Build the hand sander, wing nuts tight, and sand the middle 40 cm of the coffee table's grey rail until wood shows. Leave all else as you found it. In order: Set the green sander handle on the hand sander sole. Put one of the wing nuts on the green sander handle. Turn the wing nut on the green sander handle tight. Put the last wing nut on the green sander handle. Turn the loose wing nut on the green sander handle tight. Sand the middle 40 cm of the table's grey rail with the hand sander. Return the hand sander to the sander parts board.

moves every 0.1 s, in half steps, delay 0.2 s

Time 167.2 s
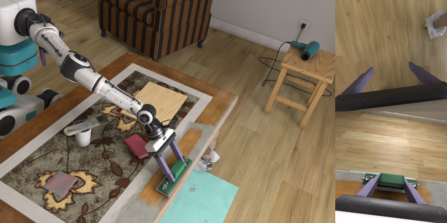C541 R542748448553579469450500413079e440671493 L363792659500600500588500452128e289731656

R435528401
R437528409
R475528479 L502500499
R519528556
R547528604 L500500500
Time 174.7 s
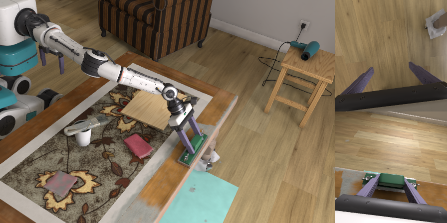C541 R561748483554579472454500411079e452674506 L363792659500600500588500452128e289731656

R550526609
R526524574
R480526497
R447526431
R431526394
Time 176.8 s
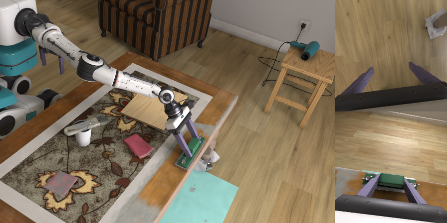C541 R559748480554579472454500411079e450676504 L363792659500600500588500452128e289731656

R541528594
R554524616 L500502500
hold
R479526491
R447526426
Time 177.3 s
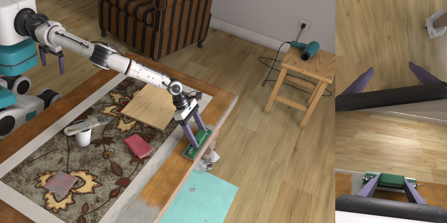C541 R569748497554579471452500412079e462671521 L363793659500600500588500452128e289731656

R433526393
R456526431
R498528513 L502500499
R532528576
R550524605
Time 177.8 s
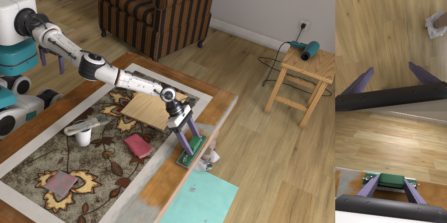C541 R561748484554579472453500412079e453676507 L363792659501600500588499452128e289731656

R528524569 L500500500
R480526493
R447526431
R432526396
hold
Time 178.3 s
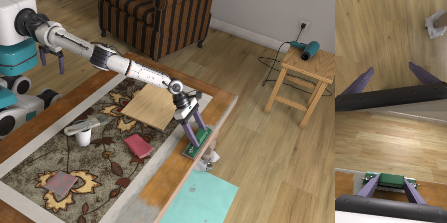C541 R565748491554579472453500412079e457674512 L363792659500600500588500452128e288731656

R499528512
R534528575
R551524607
hold
R479526491
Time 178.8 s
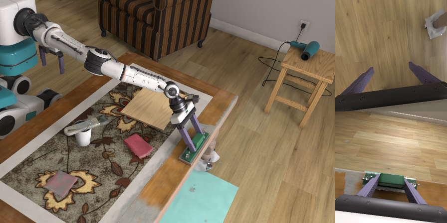C541 R567748494553579471452500412079e460672518 L363792659500600500588500452128e289731656

R447526431
R432526396
R456526431
R499528512
R533528573
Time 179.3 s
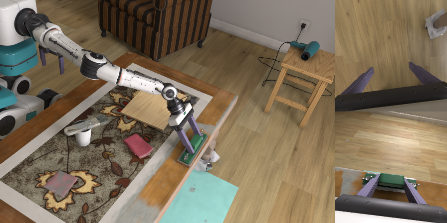C541 R560748483554579472454500411079e452676505 L363792659500600500588500452128e289731656

R550524605
R528524569 L500502500
R480526493
R447526431
R432526396
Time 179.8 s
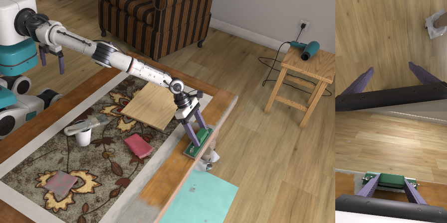C541 R568748495554579471453500412079e460672517 L363792659500600500588500452128e288731656

R443524408 L502500499
R466524450
R483524482
hold
hold
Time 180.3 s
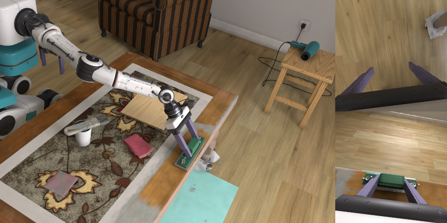C541 R559748481554579472454500411079e450676503 L363792659500600500588500452128e289731656

R469526471
R436528441
R412528418
R406528410
R407530412
R406530414
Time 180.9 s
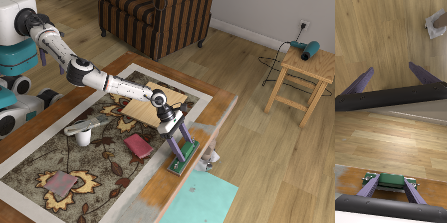C541 R547748469554579472454500411079e436676490 L364792659500600500588500452128e289731656

R437530455
R490530524
R529532580
R550532614
L498500501
